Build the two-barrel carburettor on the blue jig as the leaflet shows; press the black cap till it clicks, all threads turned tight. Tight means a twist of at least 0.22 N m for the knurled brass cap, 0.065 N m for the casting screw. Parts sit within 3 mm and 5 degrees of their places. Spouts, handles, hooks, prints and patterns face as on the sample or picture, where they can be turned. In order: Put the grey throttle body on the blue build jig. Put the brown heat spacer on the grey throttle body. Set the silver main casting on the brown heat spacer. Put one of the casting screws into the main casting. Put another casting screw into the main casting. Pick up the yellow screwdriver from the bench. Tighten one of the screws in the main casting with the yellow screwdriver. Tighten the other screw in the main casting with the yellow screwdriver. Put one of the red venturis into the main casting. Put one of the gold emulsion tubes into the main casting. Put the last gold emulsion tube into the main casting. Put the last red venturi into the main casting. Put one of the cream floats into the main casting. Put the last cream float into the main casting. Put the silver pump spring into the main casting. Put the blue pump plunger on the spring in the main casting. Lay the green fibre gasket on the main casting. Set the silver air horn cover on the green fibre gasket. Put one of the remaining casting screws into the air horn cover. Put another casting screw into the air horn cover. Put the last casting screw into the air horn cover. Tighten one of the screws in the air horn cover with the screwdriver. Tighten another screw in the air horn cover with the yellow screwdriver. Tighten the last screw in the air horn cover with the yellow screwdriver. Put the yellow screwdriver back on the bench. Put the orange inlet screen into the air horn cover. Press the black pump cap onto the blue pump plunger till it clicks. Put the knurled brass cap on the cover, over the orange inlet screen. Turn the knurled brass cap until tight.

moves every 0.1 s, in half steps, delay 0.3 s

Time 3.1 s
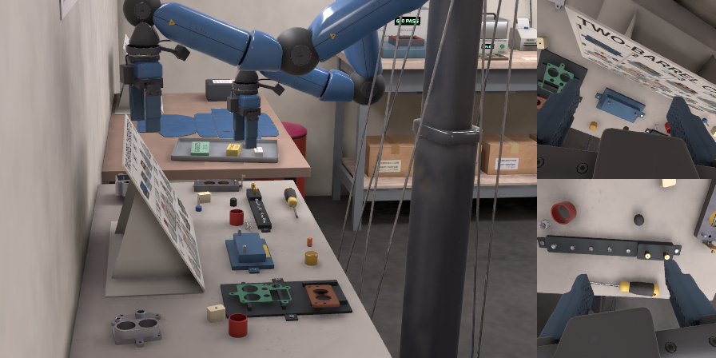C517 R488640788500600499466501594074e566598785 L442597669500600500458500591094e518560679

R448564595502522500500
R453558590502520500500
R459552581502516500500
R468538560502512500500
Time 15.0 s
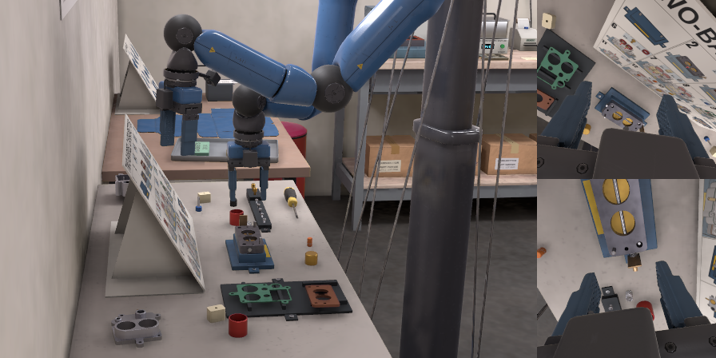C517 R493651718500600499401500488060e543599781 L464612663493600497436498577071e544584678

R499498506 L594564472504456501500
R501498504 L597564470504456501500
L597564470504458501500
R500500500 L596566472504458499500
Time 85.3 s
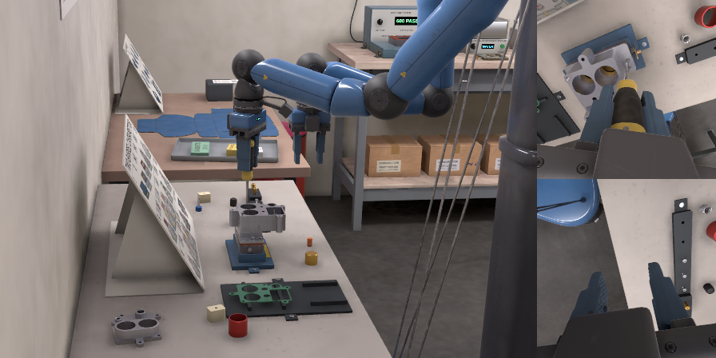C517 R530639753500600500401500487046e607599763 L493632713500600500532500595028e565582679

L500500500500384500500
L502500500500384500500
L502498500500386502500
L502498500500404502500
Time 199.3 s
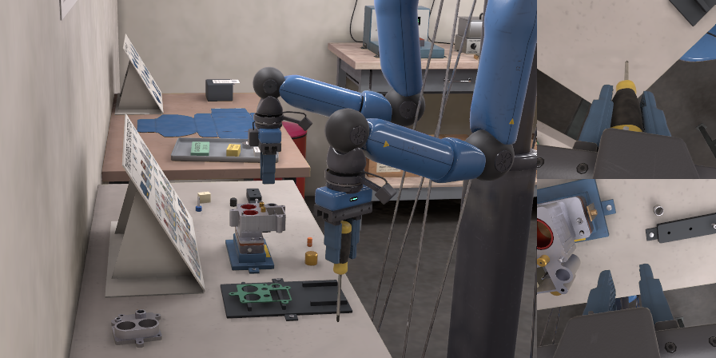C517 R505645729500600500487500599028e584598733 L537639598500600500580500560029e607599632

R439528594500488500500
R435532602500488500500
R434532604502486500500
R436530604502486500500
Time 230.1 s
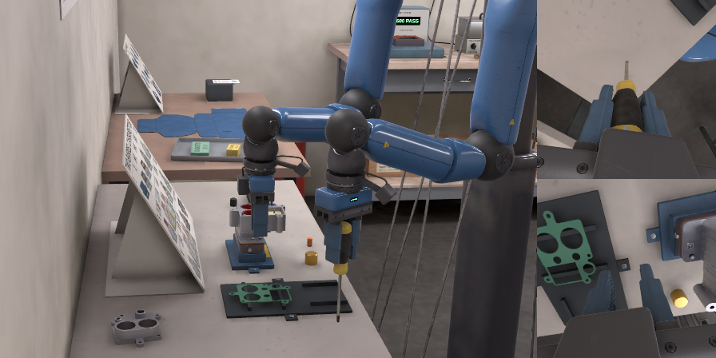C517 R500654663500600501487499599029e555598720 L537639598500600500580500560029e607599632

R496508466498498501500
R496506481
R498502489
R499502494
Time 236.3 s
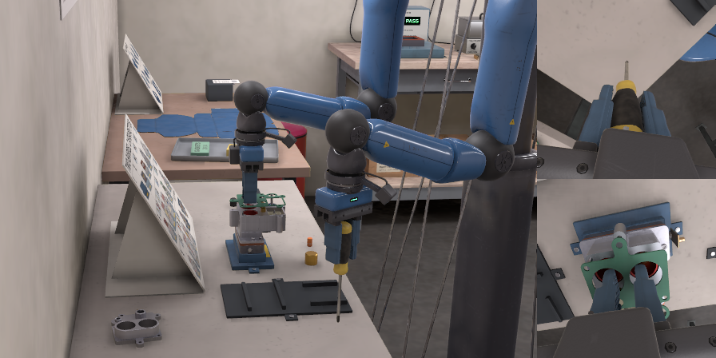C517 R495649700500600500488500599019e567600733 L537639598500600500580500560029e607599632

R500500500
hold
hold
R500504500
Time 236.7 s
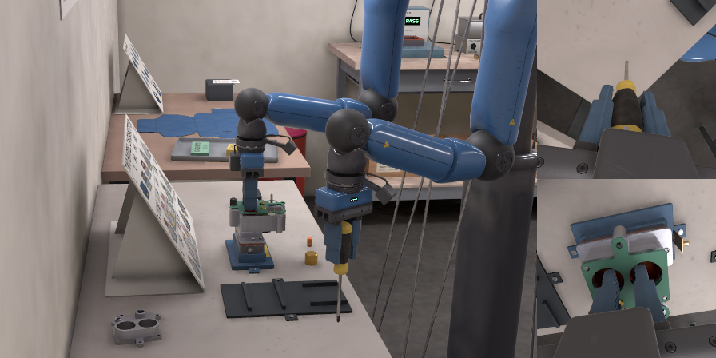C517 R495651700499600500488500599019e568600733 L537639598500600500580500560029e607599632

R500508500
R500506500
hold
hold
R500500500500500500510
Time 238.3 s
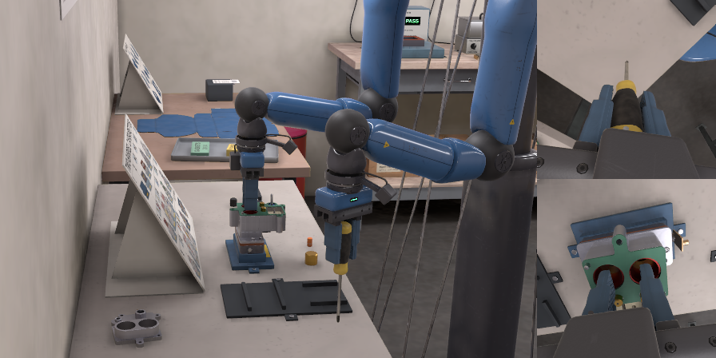C517 R495650700499600500488500599029e568600733 L537639598500600500580500560029e607599632

R500474500
R500482500
R500490500
R500494500
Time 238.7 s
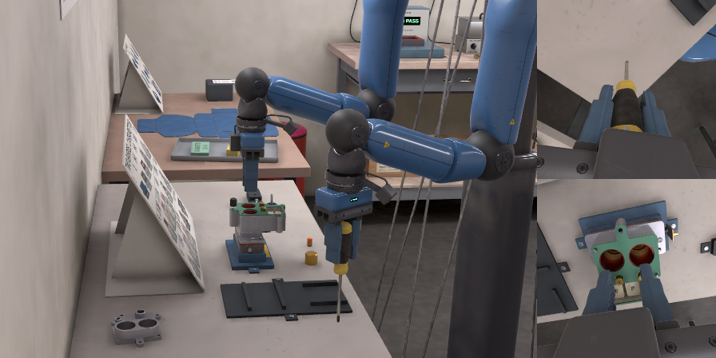C517 R495638700499600500488500599029e566600732 L537639598500600500580500560029e607599632

R500496500
hold
hold
hold
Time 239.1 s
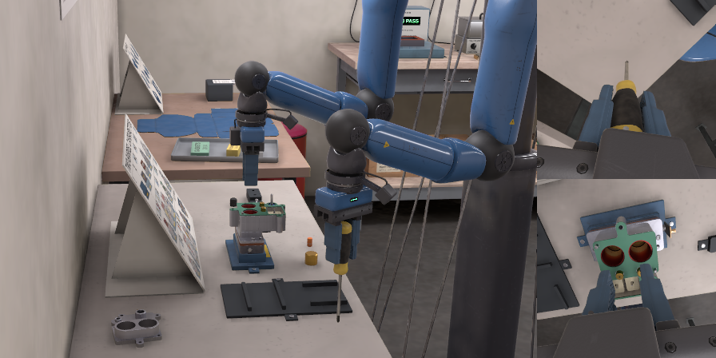C517 R495636700499600500488500599029e565600732 L537639598500600500580500560029e607599632

B505506500
B513518500
B522530500
B528538500
B531542500
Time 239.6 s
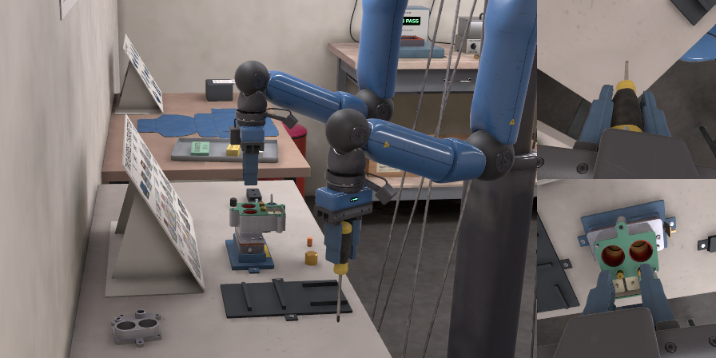C517 R494636699499600500488500599029e565600728 L537639597500600499580501560029e606599628

B530542500
R500498500 B526537500
B520528500
B512515500
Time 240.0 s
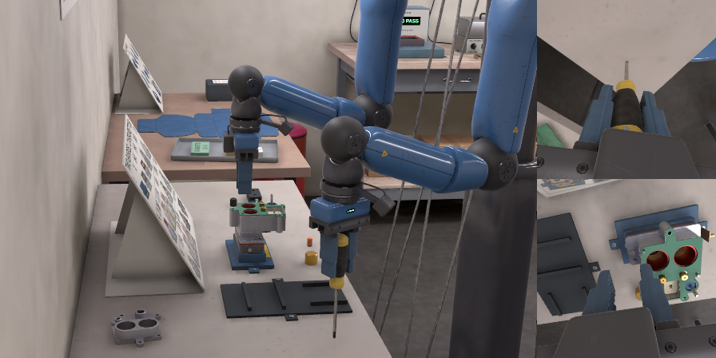C517 R491636681499600500488500599029e562600712 L533639579500600500580500560029e603599612

hold
hold
hold
hold
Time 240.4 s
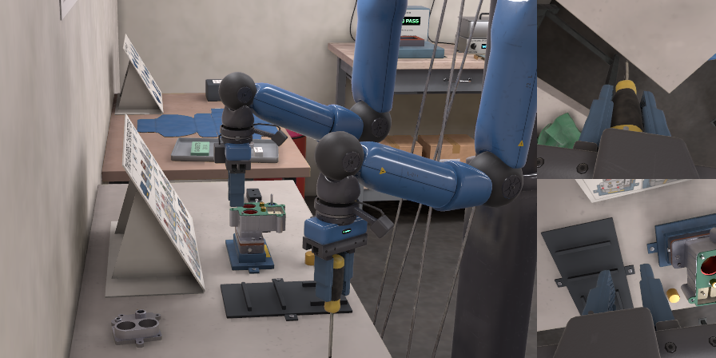C517 R488636663499600501488499599029e558600696 L530640561500600501580500561029e600599596

hold
hold
hold
hold
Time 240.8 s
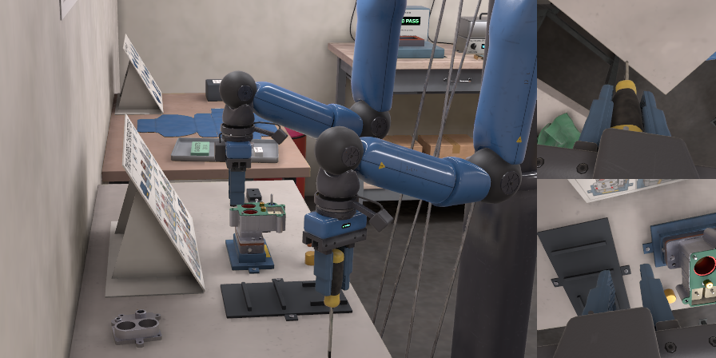C517 R488636667499600500488500599029e559600697 L531639565500600499580500560029e601599597

hold
hold
R487496478500510500500 L493482523500500510500
R468490451500524500500 L483464545501500523500
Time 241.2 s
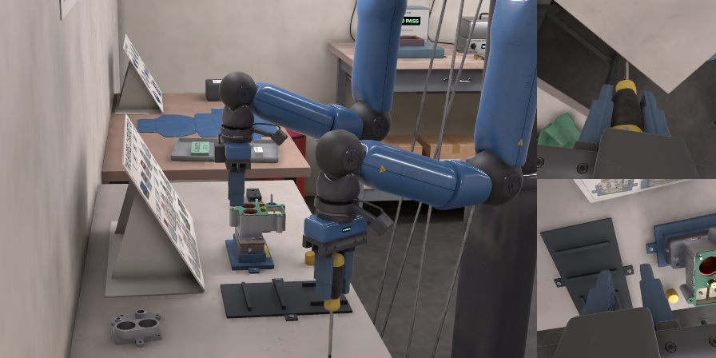C517 R488636665499600500488500599029e559600696 L530640563500600500580500561029e600599597

R450486426500542500500 L477452562500500535500
R439484410500556500500 L473446570500500541500
R435482402500566500500 L470442573500500545500
R433480400498572500500 L470442573501500548500
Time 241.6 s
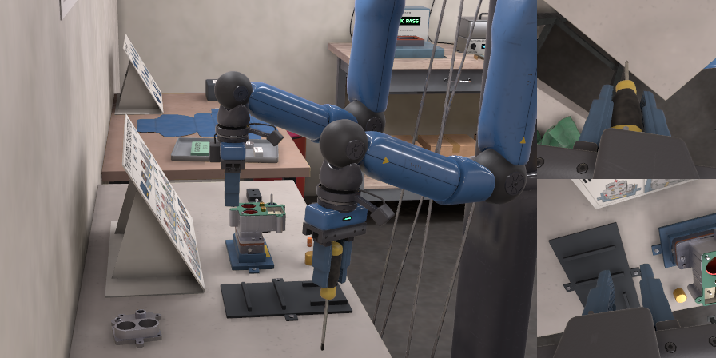C517 R483635659499600500501500600029e550599692 L528634570488599499579510561029e607600600

R433480400498574500500 L473442570502500546500
R433480400500576502500 L476446566500500541500
R431480399500576502500 L481456553501502531500
R433482400498572500500 L485468538501502521500
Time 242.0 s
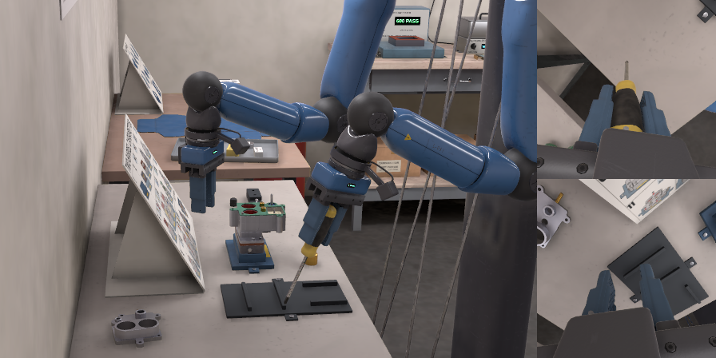C517 R469631637500600500550500587029e531592677 L522622586456590499571536561029e622598603

R437484409498562500500 L490480524501500513500
R446486423500550502500 L494488515500500508500
R462488444500534502500 L498492510
R476492463498520501500 L499494506500500502500
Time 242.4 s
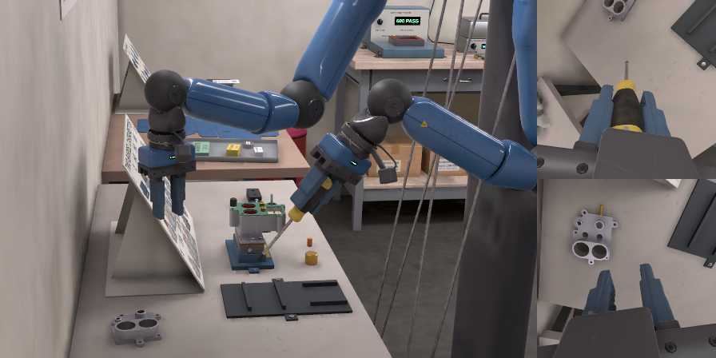C517 R454627615501600501588499548029e515579661 L518613596438579499562550560029e628597601

R485494478498512501500
R491496487 L501498502
R494498492500504500500
R495500495
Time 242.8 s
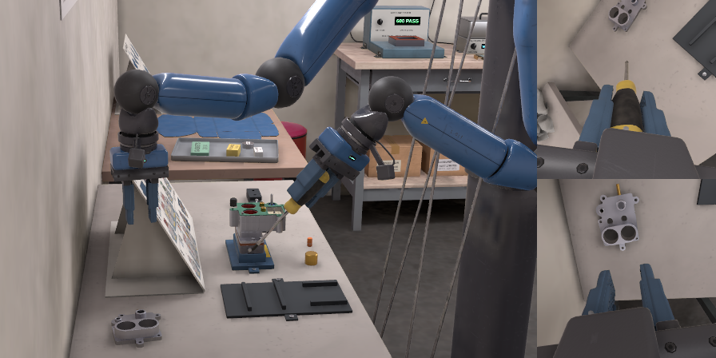C517 R447625604500600500597499526029e508569654 L517611598436577499561552560029e628597601

hold
hold
hold
hold
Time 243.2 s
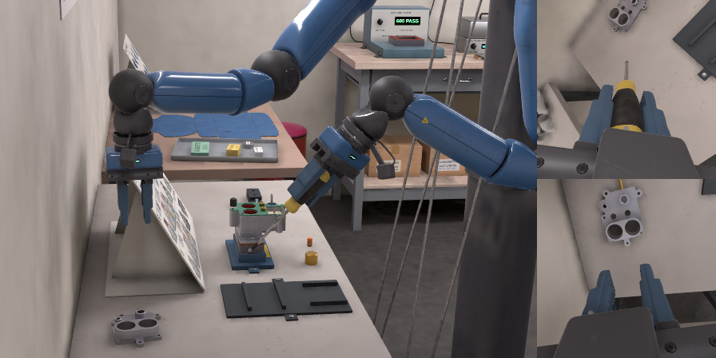C517 R445625602501600501597499523029e507567653 L517611598436577499561552560029e629597601

hold
R500500498
L502498499
hold
R502498500
R502498500
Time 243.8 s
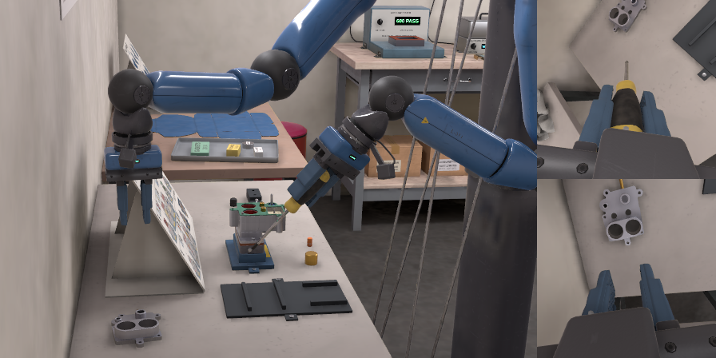C517 R445625602500600500597499524029e507567653 L517611598436577499561552560029e629597601

hold
R500502500 L500504500
R500512500e502514500 L500512500e502512500
R500526500e502530500 L500524500e500528500
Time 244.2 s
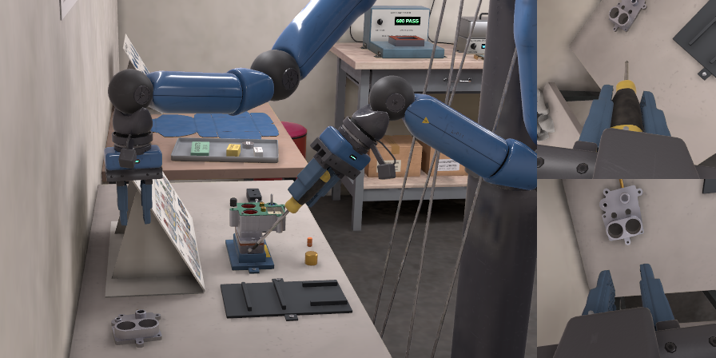C517 R445625602500600500597500524029e507567653 L517611598436577499561552560029e629597601

R500538500e502542500 L500536500e500538500
R500546500e502542500 L500546500e504540499
R500550500e502542500 L500550500e506540499
R500546500e500542500 L500548500e504540499
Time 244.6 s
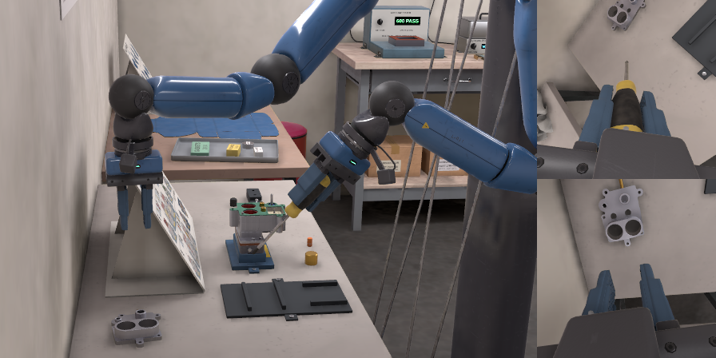C517 R445629602500600500597500524029e507572653 L517616598436577499561552560029e629602601

R500540500e500542500 L502542500e502540500
R500538500e502542500 L502538500e500540500
R500538500e502542500 L500538500e500540500
R500538500e502542500 L500538500e500540500
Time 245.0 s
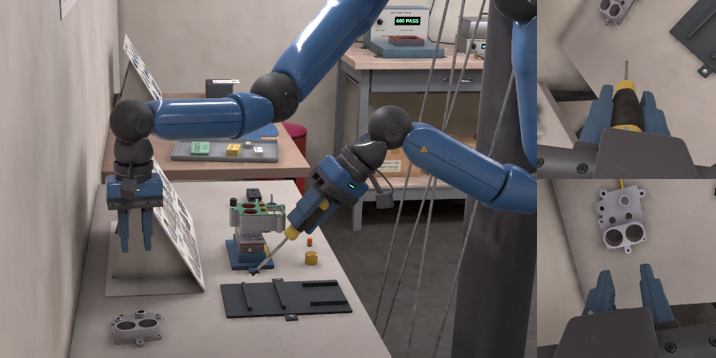C517 R445639602500600500597500524029e507579653 L517625598436577499561552560029e630609601

R500540500e502542500 L500538500e500540500
R500540500e502542500 L500538500e500540500
R500540500e502542500 L500540502e500540500
R500540500e502542500 L500540502e500540500
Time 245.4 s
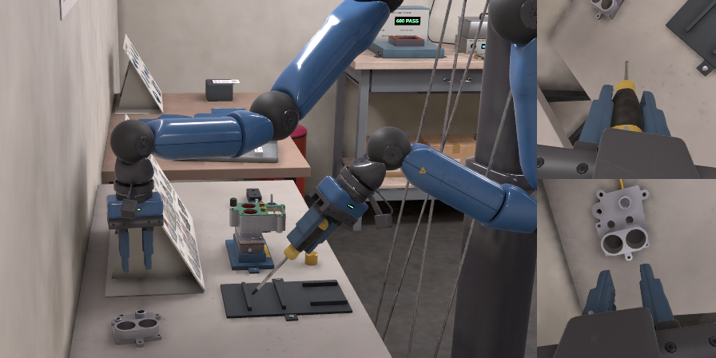C517 R445649602500600500597500524029e507591653 L517635598436577499561552560029e630620601

R500534500e502542500 L500534500e498540500
R500522500e502540500 L500522500e496538501
hold
R500502500
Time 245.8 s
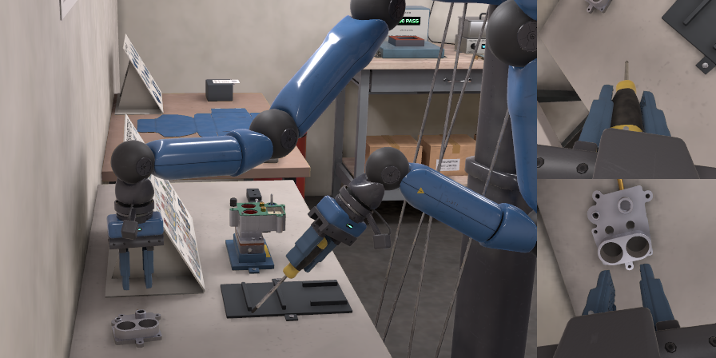C517 R445658602500600500597500524029e507600653 L517644598436577499561552560029e629629601

L502500500
hold
hold
R500528500500498502500
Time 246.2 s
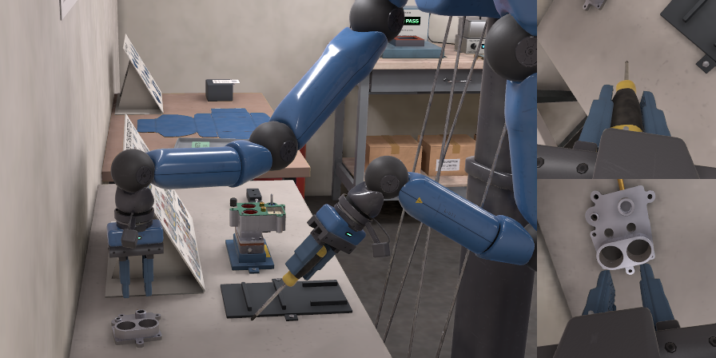C517 R445660602500600500597500524029e507602652 L517646598436577499561552560029e629632601

R498556500500496502500
R498568500500494500500
R498564500498494500500
R500554502
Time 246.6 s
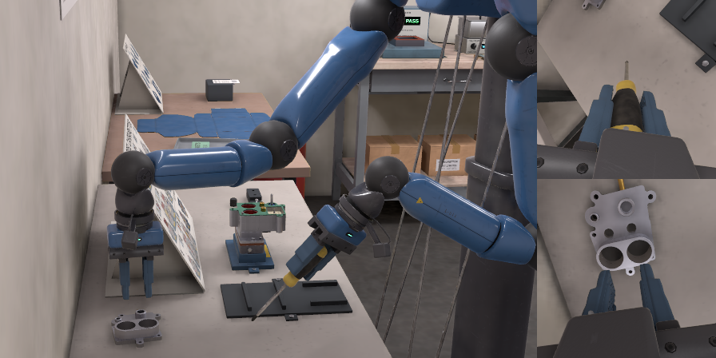C517 R445664602500600500597500525029e507602652 L517646598436577499561552560029e629632601

R500538500
R500520500
hold
hold
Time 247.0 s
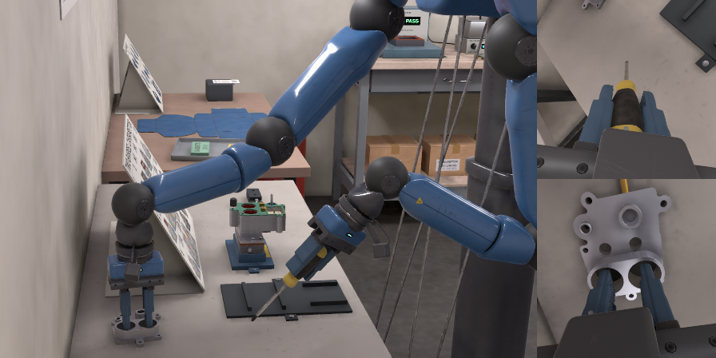C517 R445677602500600500596500528029e504599651 L517646598436577499561551560029e629632601

R500500500500500500471
hold
hold
hold
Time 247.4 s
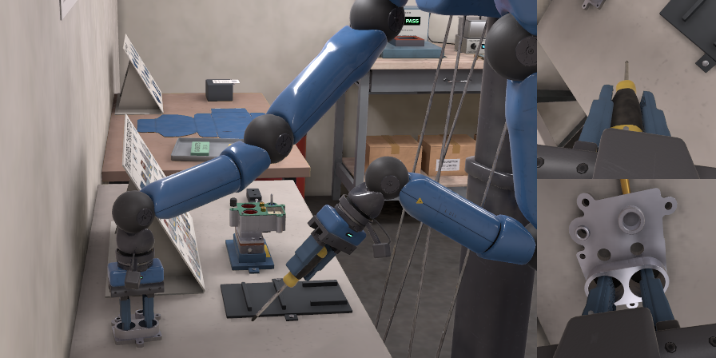C517 R445679602500600500596500528029e504598651 L517646598436577499561552560029e629632601

hold
hold
hold
hold
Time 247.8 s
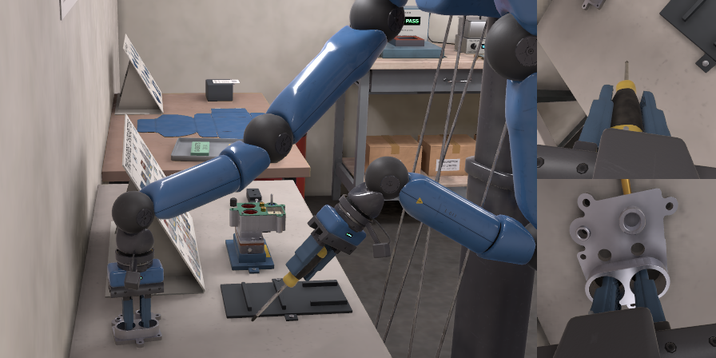C517 R445679602500600500596500528019e504598651 L517646598436577499561552560029e629632601

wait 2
R500496500 L500496500
R500486500e500488500 L500486500e500488500
R500470500e500470498 L500472500e502472500
R500456500e500460498 L502460500e502460500
R502446500e504464501 L502450500e498458500
R502442500e504464501 L502448500e496460499
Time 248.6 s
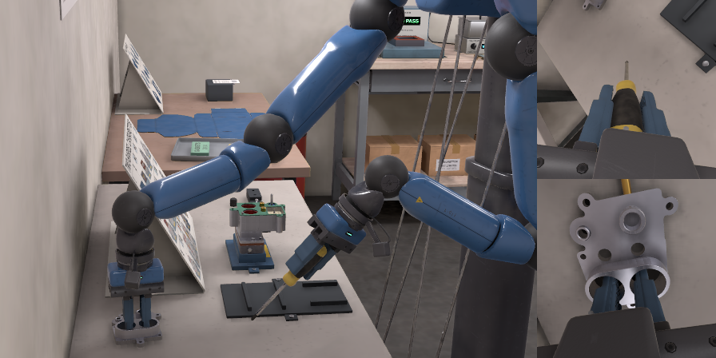C517 R445678602500600500596500528019e504598651 L517645598436577499561551560029e629631601

R502450500502500500500e502462500 L502454500e500460500
R500458500e500460498 L500460500e502460500
R500460500e500460500 L500460500e502460500
R500458500e500460500 L500460500e502460500
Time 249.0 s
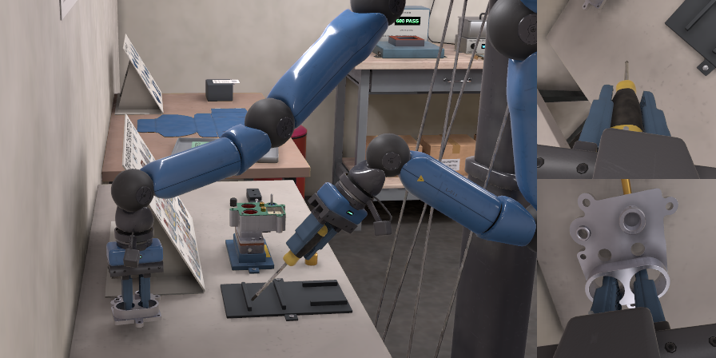C517 R445667602500600499596500527019e505589651 L517635598436577499561552560029e628622601

R500458500e500460500 L501460502e502460500
R500456500e500462500 L501460502e502460500
R502458500e500462500 L502462500e502460500
R502458500e500462500 L500460500e502460500
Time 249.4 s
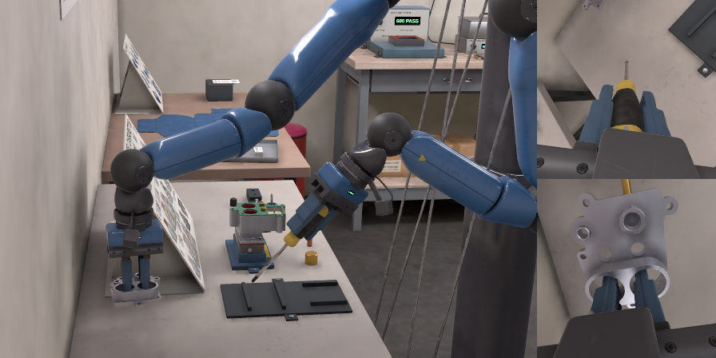C517 R445657602500600500596500527019e505578651 L517625598436577499561551560029e628611601

R502460500e500460500 L500460500e502460500
R500466500e499456498 L502466500e506458499
R500478500e497460497 L502480500e508464500
hold
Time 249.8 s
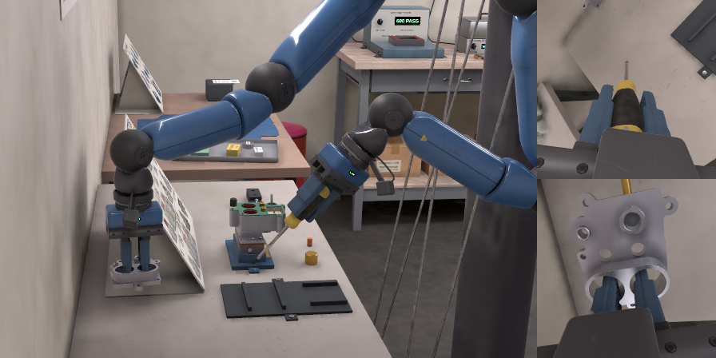C517 R445649602500600500596500527019e505570651 L517616598436577499561552560029e628603601

hold
R500496500
hold
hold
